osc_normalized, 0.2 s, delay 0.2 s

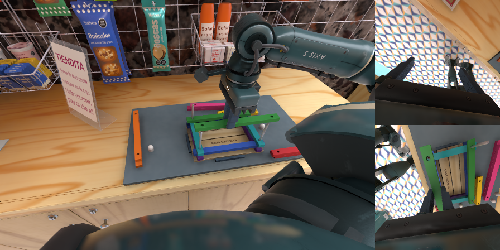R 295 -313 170, 1 0 -100, 91 -42 1, 19. L 420 419 337, 0 0 -100, 0 -100 0, 110. Base. Head -34 46. Camera 96 -45 475, 58 -39 -71, -56 -83 0

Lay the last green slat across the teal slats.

[0.000, 0.006, -0.037, 0.000, 0.000, 0.000, 1.00, 0.000, 0.000, 0.000, 0.000, 0.000, 0.000, -1.00, 0.000, 0.000, 0.000, 0.000, 0.000]
